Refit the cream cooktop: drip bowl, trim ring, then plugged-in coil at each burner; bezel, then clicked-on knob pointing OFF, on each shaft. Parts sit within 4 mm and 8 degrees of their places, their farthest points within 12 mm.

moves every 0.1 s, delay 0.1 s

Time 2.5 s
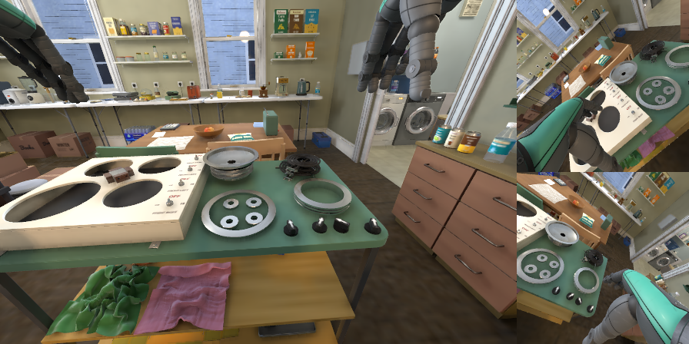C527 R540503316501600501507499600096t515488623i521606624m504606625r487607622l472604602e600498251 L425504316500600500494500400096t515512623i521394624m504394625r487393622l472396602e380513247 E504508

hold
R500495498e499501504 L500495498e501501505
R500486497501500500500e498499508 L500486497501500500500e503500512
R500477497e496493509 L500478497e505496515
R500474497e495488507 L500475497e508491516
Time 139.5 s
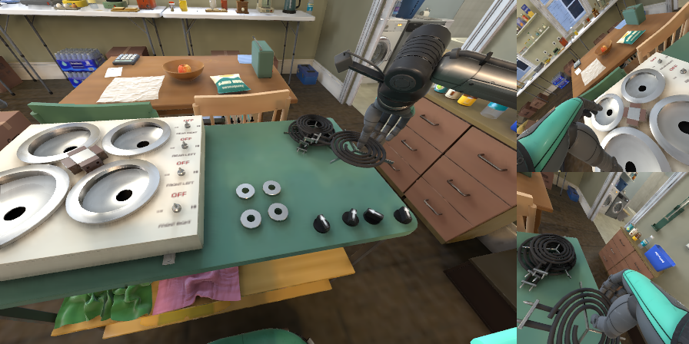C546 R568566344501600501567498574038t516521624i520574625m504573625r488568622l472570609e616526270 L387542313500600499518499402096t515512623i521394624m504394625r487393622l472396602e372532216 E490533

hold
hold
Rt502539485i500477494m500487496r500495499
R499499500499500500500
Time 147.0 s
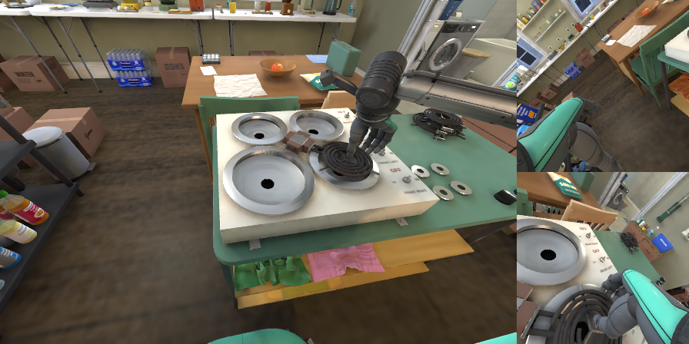C546 R565576346500600497575502566038t511522624i521575625m503575625r486571622l472570609e611528277 L387542313500600500518500402096t515512623i521394624m504394625r487393622l472396602e371532217 E490533

R502498496
R503498496r501495499
R502498497
hold
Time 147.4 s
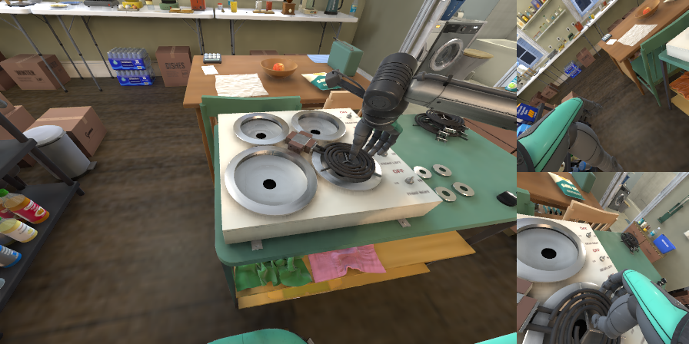C546 R567576344499600498574502567038t514521624i521575625m504574625r487570621l472570609e614528274 L387542313500600499518499402096t515512623i521394624m504394625r487393622l472396602e372532216 E490533

hold
Rt501521495i500488498m500494499r500498500
Rt499500500i499500500m499500500r500501500
Rt500499500i500501500m500501500l500501500
Rt500499500i499502500m500502500r500502500l500502500
Rt500499500i500502500m500502500r500503500l500503500
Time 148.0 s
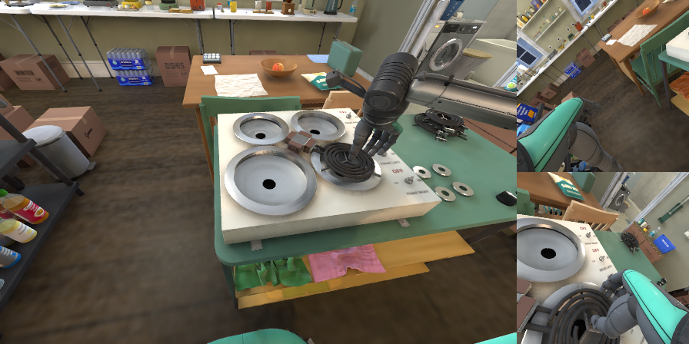C546 R567575344499600498574502567042t514519625i521576626m503575625r487570622l472570609e614528273 L387542313500600499518499402096t515512623i521394624m504394625r487393622l472396602e372532216 E490533

Rt499498500i500503500m500503500r500504500l500504500
Rt500493500i500505500m500505500r500508500l500509500
Ri500503500m500503500
Rt501497500i500500499m501500500
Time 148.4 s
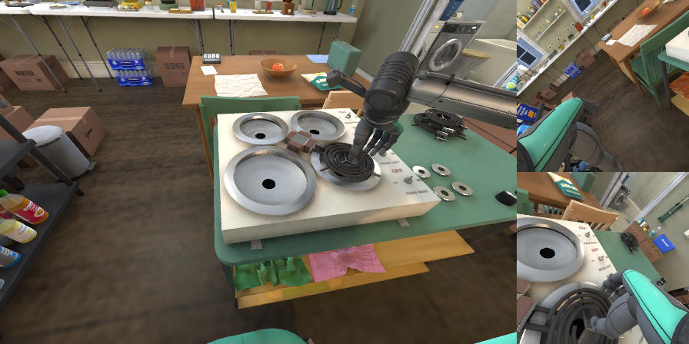C546 R567575344499600498574502567048t514516625i521579626m504579625r487575622l472576609e614528274 L387542313500600499518500402096t515512623i521394624m504394625r487393622l472396602e372532216 E490533

R500500500t500501500i500498500m500499500r501502500l501502500
R500497500t500502500m500499500
R500490500
R499483505501501500500
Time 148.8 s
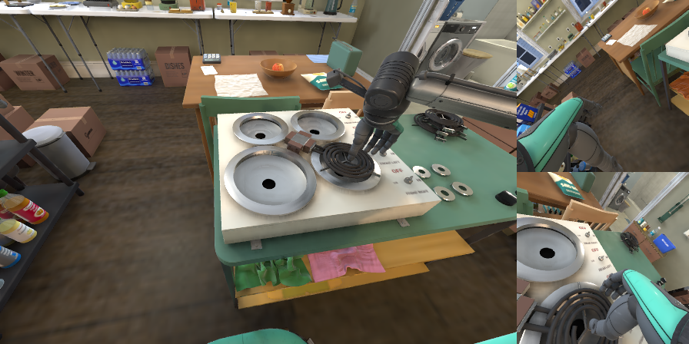C546 R567575344499600498574502567051t515514625i521579625m504580625r488580622l472581609e614528274 L387542313500600499518499402096t515512623i521394624m504394625r487393622l472396602e372532216 E490533

R497481513501502500500
R494483526500504499500e484490520
R492489539500506499500e475489528
R491494548500508499500e468491532
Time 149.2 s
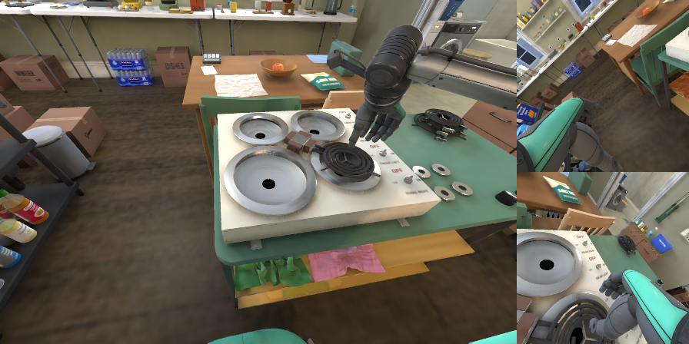C546 R566568350499600498577502564050t515514625i521579626m504579625r488580622l473581609e611525278 L387542313500600500518500402096t515512623i521394624m504394625r487393622l472396602e372532216 E490533

R490498550501509500500e463495533
R490501551501508500500e459499532
R490503552501508499500e454498529
R490504549502508499500
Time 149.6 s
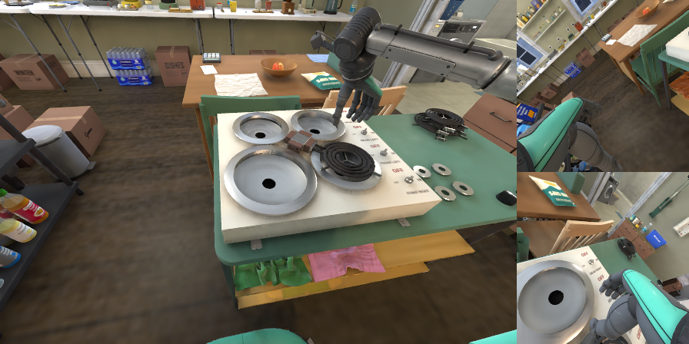C546 R562566371500600498584502555050t515514625i521579626m504579625r488580622l473581609e595523292 L387542313500600499518500402096t515512623i521394624m504394625r487393622l472396602e372532216 E490533

R491505543502507499500
R493505534501506499500
R495504524501504500500
R498502514501502500500
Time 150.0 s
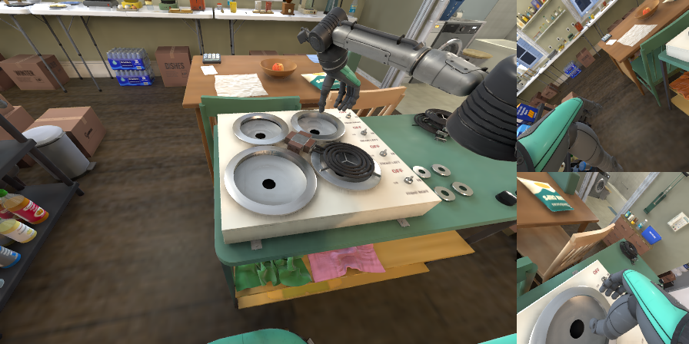C546 R558568390501600498589500545050t515514625i521579626m504579625r488580622l473581609e573524302 L387542313500600499518499402096t515512623i521394624m504394625r487393622l472396602e372532216 E490533

R500501506
hold
hold
hold
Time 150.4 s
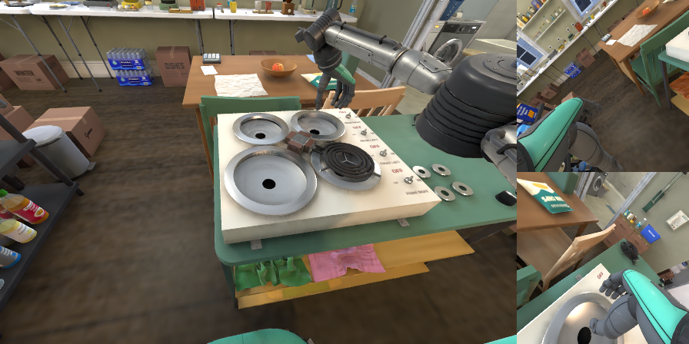C546 R557569394501600498590500544050t515514625i521579626m504579625r488580622l473581609e566525304 L387542313500600500518500402096t515512623i521394624m504394625r487393622l472396602e372532216 E490533

B500496500
B500489500
B500481500
B501473500
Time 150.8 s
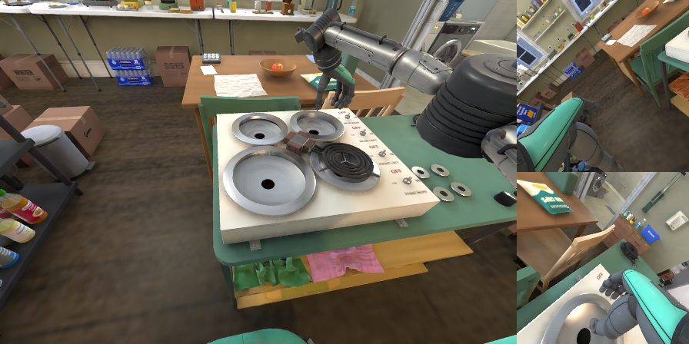C546 R558568394501600499590499544050t515514625i521579626m504579625r488580622l473581609e567525304 L387543313500600500518499402096t515512623i521394624m504394625r487393622l472396602e373532216 E490533

B501466500
B501460501
B501454501
B501448501
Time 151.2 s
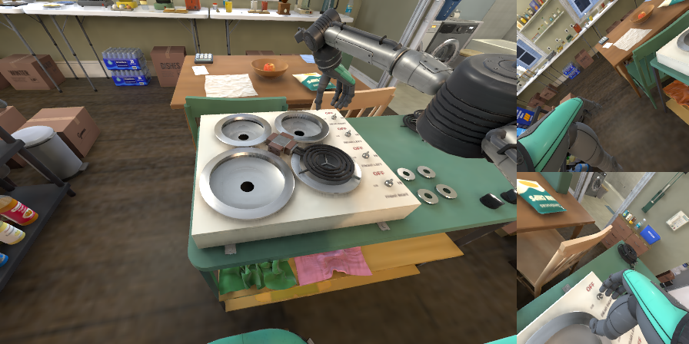C546 R557569394501600499590500544050t515514625i521579626m504579625r488580622l473581609e567525304 L387543313500600499518499402096t515512623i521394624m504394625r487393622l472396602e372532216 E490533

B501443501
B501439501
B501435500
B501432500
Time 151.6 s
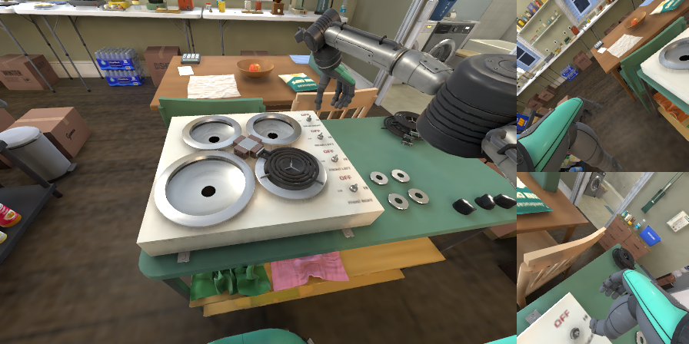C546 R557569394501600499590500544050t515514625i521579626m504579625r488580622l473581609e567525304 L387542313500600500518500402096t515512623i521394624m504394625r487393622l472396602e372532216 E490533

B501430501
B501430501
B501430501
B502430501
